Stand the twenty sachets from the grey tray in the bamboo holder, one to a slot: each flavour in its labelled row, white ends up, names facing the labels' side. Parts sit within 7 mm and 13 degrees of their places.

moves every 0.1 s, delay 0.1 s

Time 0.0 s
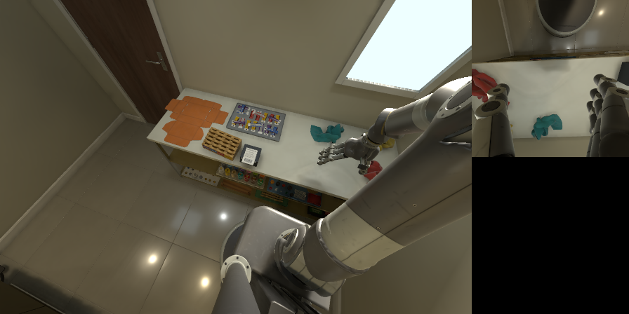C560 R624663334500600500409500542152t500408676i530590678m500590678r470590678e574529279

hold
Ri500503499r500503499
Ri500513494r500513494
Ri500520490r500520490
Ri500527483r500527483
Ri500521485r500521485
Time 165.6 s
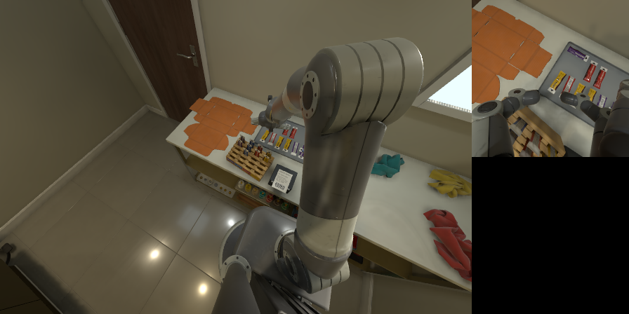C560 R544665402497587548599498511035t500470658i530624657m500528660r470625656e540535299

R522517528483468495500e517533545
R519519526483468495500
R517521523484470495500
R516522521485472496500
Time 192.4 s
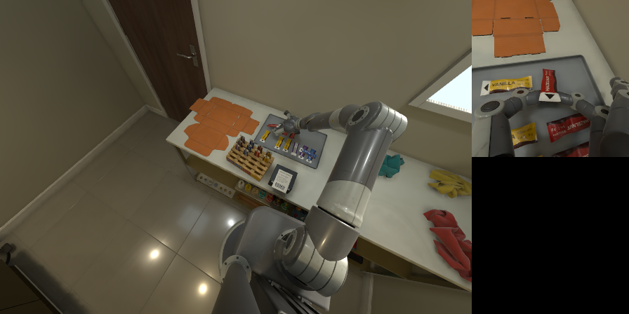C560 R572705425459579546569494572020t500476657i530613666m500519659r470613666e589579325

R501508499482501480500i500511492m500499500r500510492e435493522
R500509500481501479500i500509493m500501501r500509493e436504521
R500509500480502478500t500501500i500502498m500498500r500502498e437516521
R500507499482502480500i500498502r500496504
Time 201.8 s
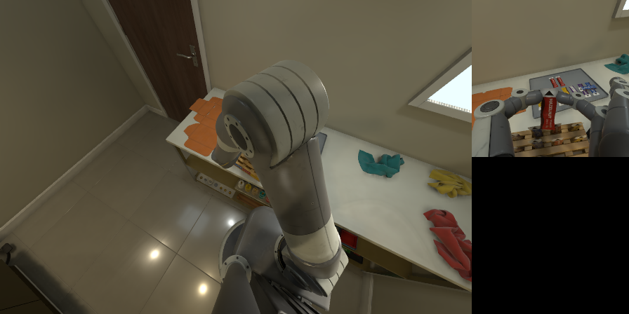C560 R531649369564525573575503433023t500474658i530613667m500520660r470613666e500542288

R480532474505494479500
R487537482504497486500e450557509
R493537492502498492500e467549512
R501530502
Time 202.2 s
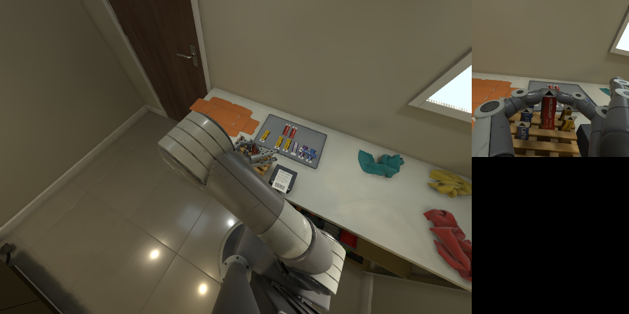C560 R523664359561503579578485440023t500474658i530613667m500520660r470613666e478566291

R505519506
R504509504
R502502501500500500500
hold
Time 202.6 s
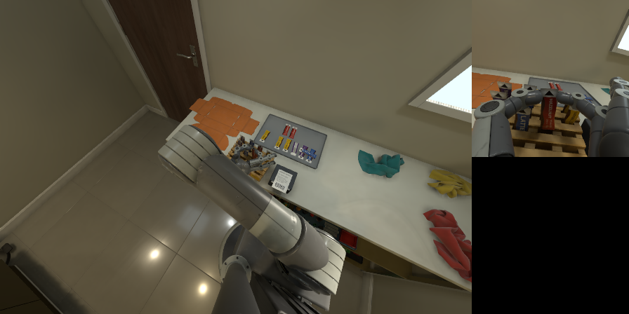C560 R524671361561502579578484440023t500474658i530613667m500520660r470613666e476571294

hold
R500500500
hold
hold
R500504500
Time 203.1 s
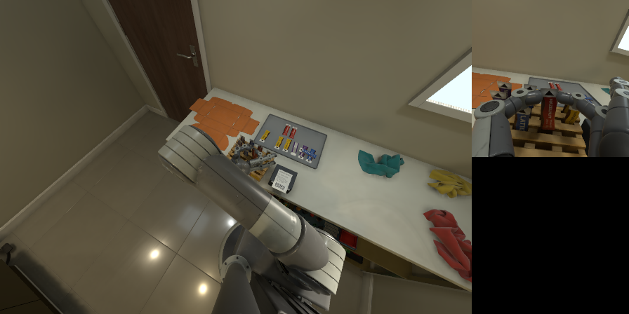C560 R524671361561502579578484440023t500474658i530613667m500520660r470613666e476571294

R500508501500500499500
R497508503
R495507504
R499507500502500503500
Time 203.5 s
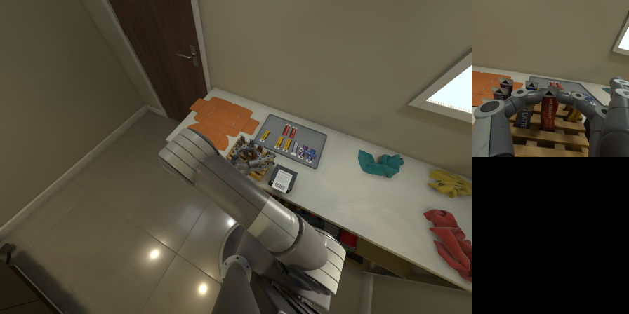C560 R523674361561501579578484440023t500474658i530613667m500520660r470613666e475575295

R504508496504499506500
R508511493505499507500
R508514493506500508500
R505514495504500506500
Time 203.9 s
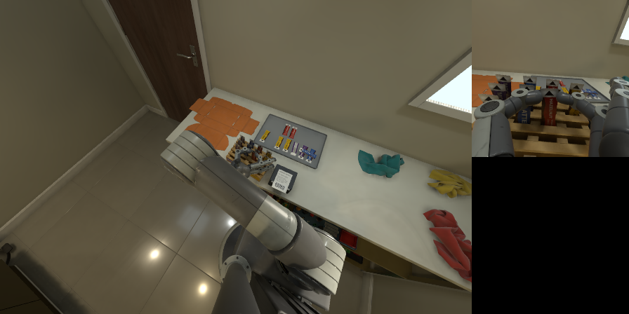C560 R525678360560501580580494440023t500474658i530613667m500520660r470613666e474578296

R502513497
R501507499
R501502500500501500500
hold
